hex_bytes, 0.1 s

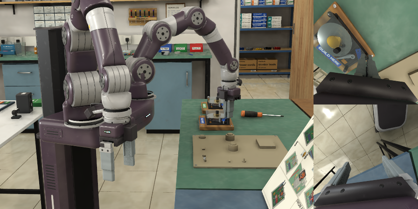R -101 390 966, 0 100 0, 41 0 91, 94. L 307 471 1762, 1 100 1, 63 0 -78, 8. Base. Camera 529, 0 23 97, 100 2 0

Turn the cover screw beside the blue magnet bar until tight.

8008008008008008000008008008008077FF811C1F800800800
